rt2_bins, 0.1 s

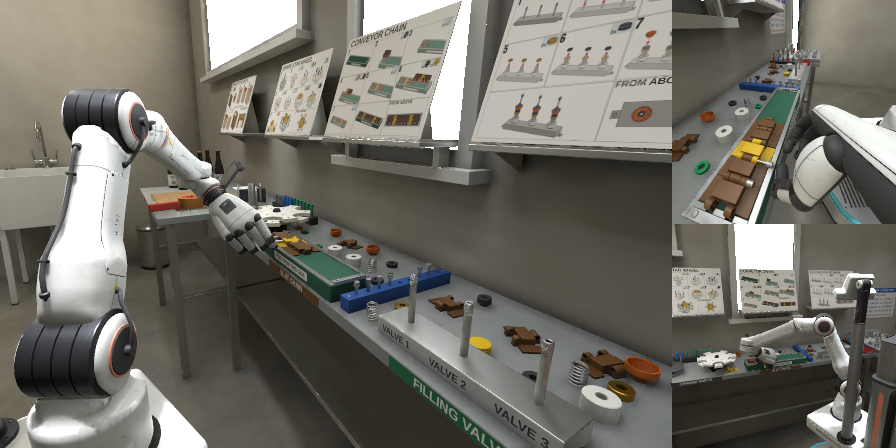R 564 205 42, 54 -18 -82, -31 -95 0, 9, tips 24 45 154, 25 88 156, 9 61 105, -14 57 94, -31 56 84. Base. Camera -39 -573 364, 72 64 -25, 67 -75 1

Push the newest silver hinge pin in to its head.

0 131 127 128 128 130 129 238 128 128 128 128 128 128 128 128 128 128 128 128 128 128 128 128 128 128
